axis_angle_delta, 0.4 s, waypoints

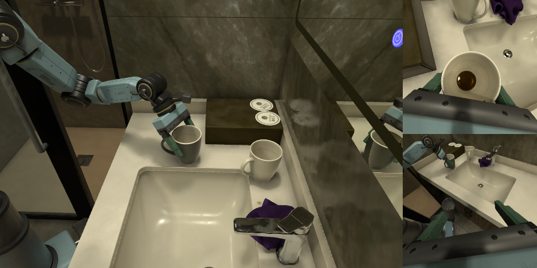R 408 -68 285, 10 78 -62, 99 -2 14, 110. L 316 556 65, 55 16 -82, 28 -96 1, 88. Camera 820 148 622, -57 53 -62, 68 73 0

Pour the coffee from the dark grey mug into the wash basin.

right position: 0.0 0.0 0.0
left position: 0.3 -0.2 1.2; rotation: -0.87 0.50 0.04 0.4; gripper: 7.9
